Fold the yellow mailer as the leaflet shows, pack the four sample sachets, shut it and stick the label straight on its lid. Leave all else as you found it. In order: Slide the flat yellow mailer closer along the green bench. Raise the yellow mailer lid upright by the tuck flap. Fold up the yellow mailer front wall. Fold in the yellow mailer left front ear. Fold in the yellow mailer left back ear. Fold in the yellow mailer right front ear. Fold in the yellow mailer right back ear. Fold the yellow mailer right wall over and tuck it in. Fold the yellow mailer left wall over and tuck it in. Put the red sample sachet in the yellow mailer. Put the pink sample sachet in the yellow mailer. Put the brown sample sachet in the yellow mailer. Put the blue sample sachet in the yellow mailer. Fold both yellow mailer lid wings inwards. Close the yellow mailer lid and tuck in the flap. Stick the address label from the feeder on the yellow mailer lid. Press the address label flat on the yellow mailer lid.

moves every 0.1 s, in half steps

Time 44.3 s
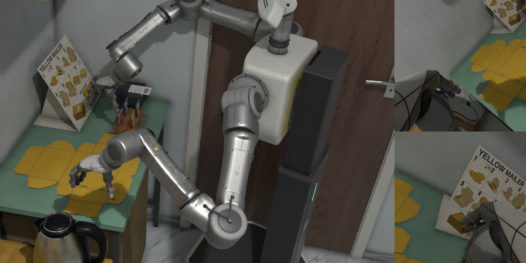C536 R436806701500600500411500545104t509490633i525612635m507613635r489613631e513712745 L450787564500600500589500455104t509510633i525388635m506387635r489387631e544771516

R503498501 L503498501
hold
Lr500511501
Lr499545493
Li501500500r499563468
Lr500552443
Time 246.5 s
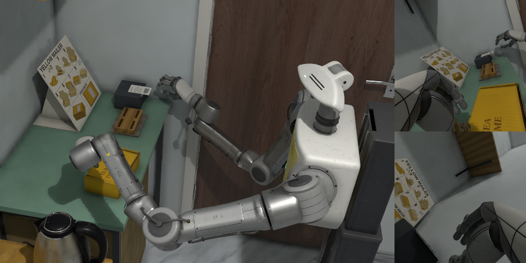C536 R490814754433537564457410506026t515529635i525571635m507572635r489543571e592839661 L440804618510593536531531410022t515468634i525430635m507430635r489456571e504778516

R482526501e440490462
Re484496491
hold
hold
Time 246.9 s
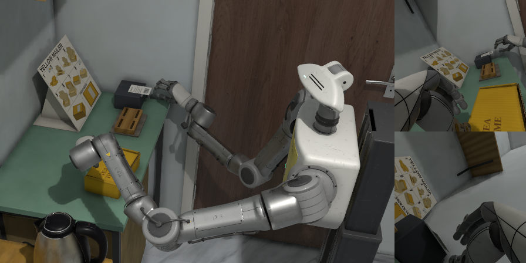C536 R488817754433536565458409506026t515529635i525571635m507572635r489543571e585838656 L441804618510593536531531410022t515468634i525430635m507430635r489456571e504778516

hold
hold
R499496498 L505496497
hold
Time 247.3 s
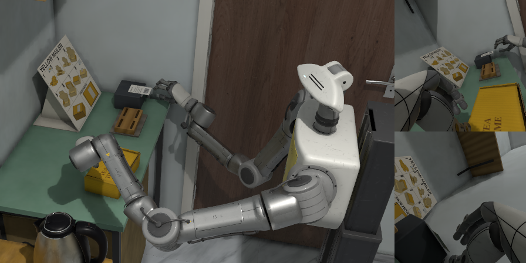C536 R487818754433536565458409507026t515529635i525571635m507572635r489543571e585838656 L441804618510593536531531410022t515468634i525430635m507430635r489456571e504778516

hold
hold
R489500501
R475502505
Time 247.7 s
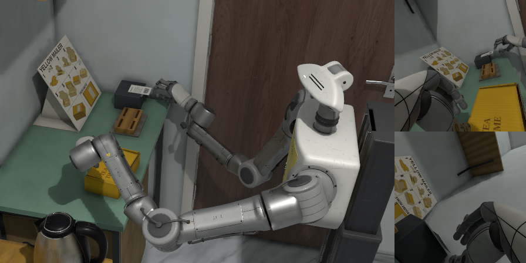C536 R487818754433536565458410507026t515529635i525571635m507572635r489543571e584838656 L441804617510593536531531410022t515468634i525430635m507430635r489456571e504778516

R466504505500498500500
R468504504
R472500504
R474498503
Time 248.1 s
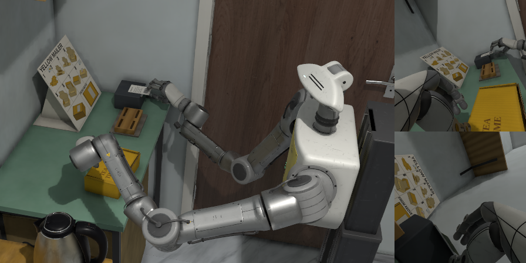C536 R480819755432536564458409506026t515529635i525571635m507572635r489543571e577835657 L441804617510593536531531410022t515468634i525430635m507430635r489456571e504778516

R476496502
R478496501
R486496499
hold
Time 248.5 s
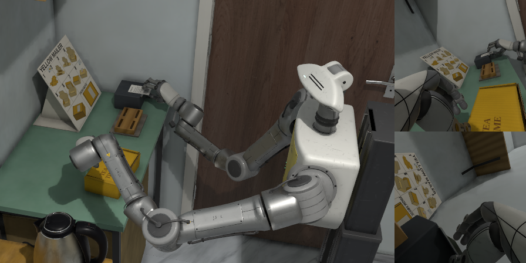C536 R475819756432536564458409506026t515529635i525571635m507572635r489543571e572832657 L441804617510593536531531410022t515468634i525430635m507430635r489456571e504778516

hold
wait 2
R502496499
R504496500
hold
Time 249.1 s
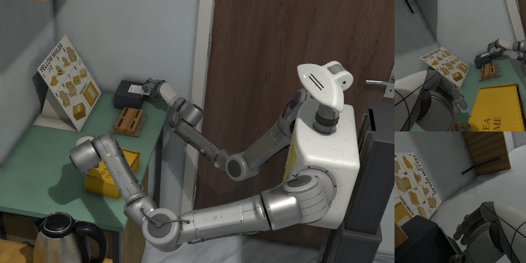C536 R475819756432536564458410506026t515529635i525571635m507572635r489543571e573832657 L441804617510593536531531410022t515468634i525430635m507430635r489456571e504778516

hold
hold
Rt501505500i500496500m500497500
Rt501506500i500495500m500495500
Rt501506500i500495500
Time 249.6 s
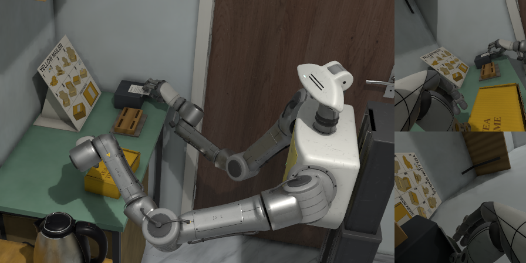C536 R475819756432536564458410506017t516534635i525567636m507568635r489543571e573833657 L441804617510593536531531410022t515468634i525430635m507430635r489456571e504778516

Rt501505500i500494500m500495500
Rt501505500i500495500m500495500
Rt501505500i500494500m500495500
Rt501505500i500494500m500495500
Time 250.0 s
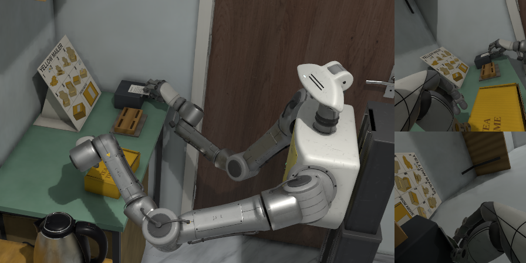C536 R475819756432536564458410506007t517540635i526562636m507563635r489543571e573833657 L441804617510593536531531410022t515468634i525430635m507430635r489456571e504778516

Rt501505500i500494500m500495500
Rt501505500i500499499m500495500
Rt500500499m500495500
R502492499t500504498i499494498m500499499
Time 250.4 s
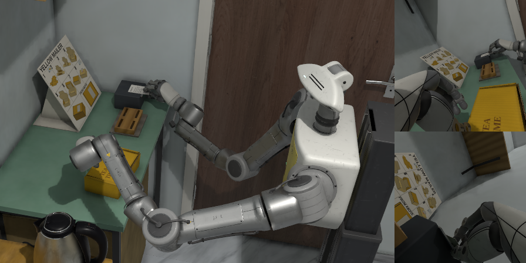C536 R475819756432536564458409506000t517542635i526561636m507557636r489543571e573832657 L441804617510593536531531410022t515468634i525430635m507430635r489456571e504778516

R505478497t501508497i498490498m500499498r500500497
R514460497t501512496i498490498m499498498
R523446496t501511496i499494498m499496498r500500497
R529430486t501511497r500500497
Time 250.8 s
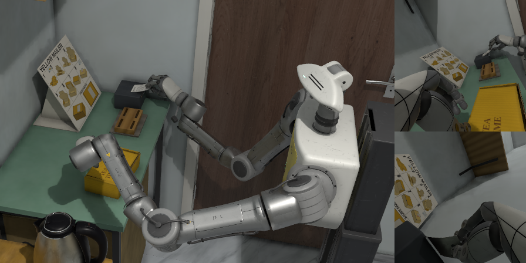C536 R478811756432536564458410507000t518544634i526557636m506558635r489544568e578834661 L441804617510593536531531410022t515468634i525430635m507430635r489456571e504778516

R532418471501500502500t500509497r500500497
R523430442501502502500t500508497m500497498r500500497
R505460410t500509497m500496498r500501497
R489486389501504502500t500510497r500501497e514518458
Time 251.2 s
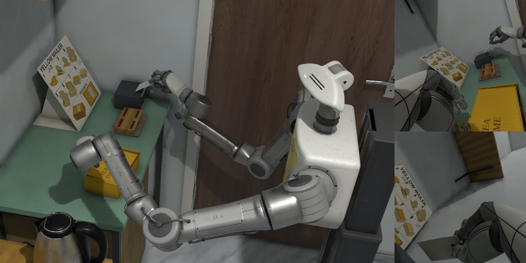C536 R481800742433536565458409507000t518545634i526557636m506558634r489544564e594837670 L441804618510593536531531410022t515468634i525430635m507430635r489456571e504778516

R483494386t500510497r500501497e493520433
R483496386500504500500t500510497m500495498e491518434
R483496386500504500500t500508497m500496498r500501498e502512458
R484496388t499507497i498495498e511506487
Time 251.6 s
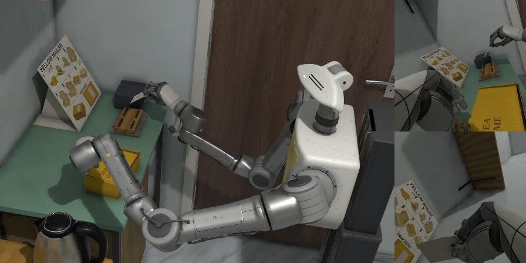C536 R477800720435536567459409509000t518545634i526557636m507558635r489545561e594840659 L441804617510593536531531410022t515468634i525430635m507430635r489456571e504778516

R484496388500504500500t500508497r500502499e510500506
R484498388500504500500t500509497e503496514
R484498388500504500500t500510496i499495498e491496505
R484498388t500510496e482498496
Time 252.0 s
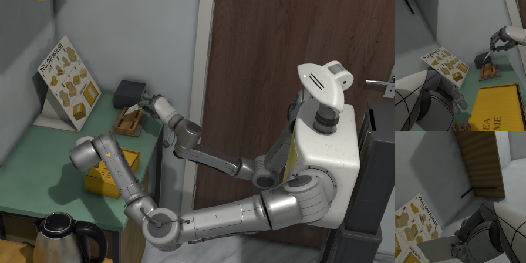C536 R474800700437536569459409510000t518545634i526557636m507557634r489547560e596840660 L441804617510593536531531410022t515468634i525430635m507430635r489456571e504778516

R483498386500502500500t499510497e473496492
R484498388502504499500t499510497e464490501
R484498388500504500500t499510497e457488496
R482500389500504500500t499510496e450488489
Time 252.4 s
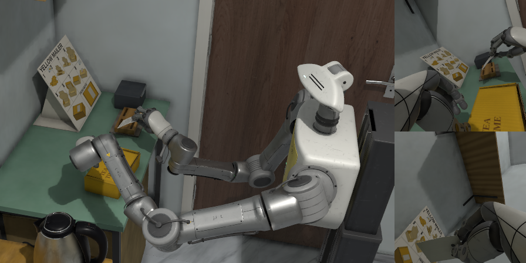C536 R470800677439535571460409510000t518545634i526557636m507558634r489547560e590839659 L441804617510593536531531410022t515468634i525430635m507430635r489456571e504778516

R479502388t499509497e445486483
R476508390499502498500t499509497e437478489
R472512392499502498500t499509497e426470495
R469518394t499510497e420464496
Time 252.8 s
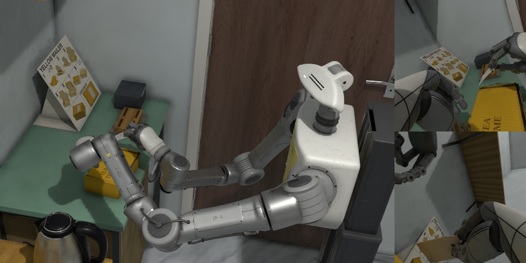C536 R465802654441535572460409511000t518545634i526557636m507558634r489547560e578835657 L441804617510593536531531410022t515468634i525430635m507430635r489456571e504778516

R465522396t499510497e425468475
R472518420t499509496e447480463
R487508457t499509496m499495498
Rt499509496
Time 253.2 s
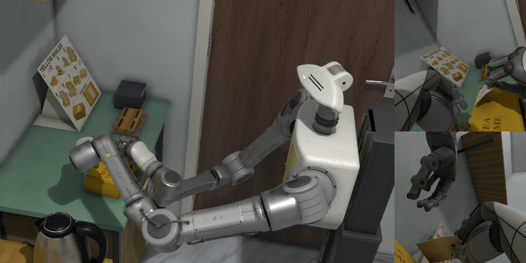C536 R460806638441535573460409511000t518545634i526557636m507557634r489547560e567831652 L441804617510593536531531410022t515468634i525430635m507430635r489456571e504779516

Rt498508498m500497499
Rt498506498i499496499m500498499
R501498502t498507498
Rt498507498
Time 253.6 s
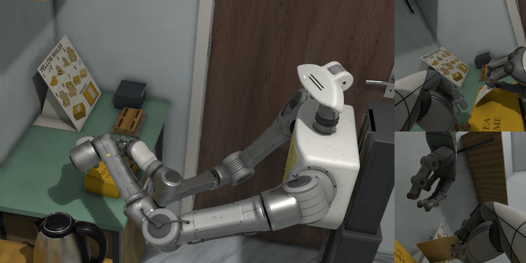C536 R460806638441536572459409512000t517544634i526557636m506557635r489547560e567831652 L441804617510593536531531410022t515468634i525430635m507430635r489456571e504779516

R499498503t498507498
Rt498507498r500499500
Rt498507498
R503500501t498507498
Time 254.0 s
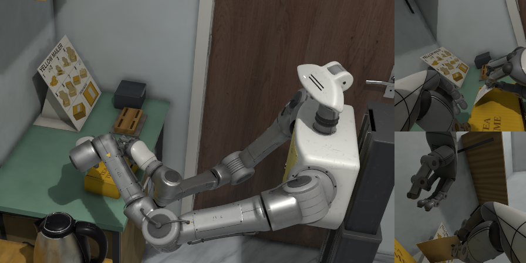C536 R459806639441536572459409512000t517544634i526557636m506558635r489546560e567831652 L441804617510593536531531410022t515468634i525430635m507430635r489456571e504779516

Rt498507498
Rt497507498 L503498505
R499506498503500501500t497506497 L501506538
R495514496504500500500t497506497 L499514573
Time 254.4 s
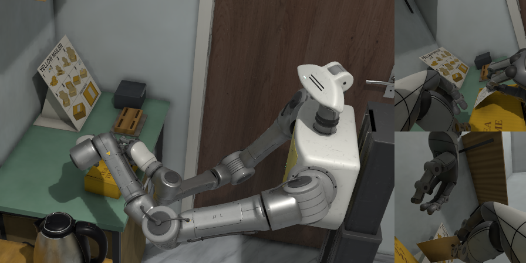C536 R459807638441535573459409511000t517544634i526557636m506558635r489546560e567831652 L440805622510593536531531410022t515468634i525430635m507430635r489456571e504778519

R495516498t497506497 L507520595
R499512498t497507498i499497499 L518520595
R504510498t497507498 L532520592
R505510497t497507498 L540518581
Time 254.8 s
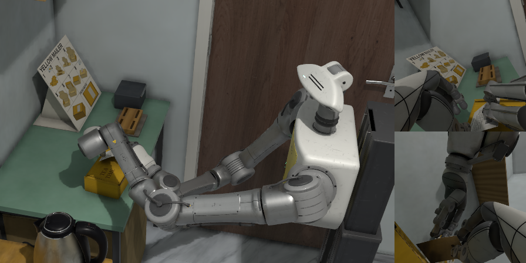C536 R459810638441535573459409510000t517544634i526557636m506557634r489546560e567831652 L444809641511593536531531410022t515468634i525430635m507430635r489456571e505778535

R506510499t497507498 L529510553
R506512499t497507498 L512506518
R505512497t497507498 L504512500
R507510496t497507498 L506524494
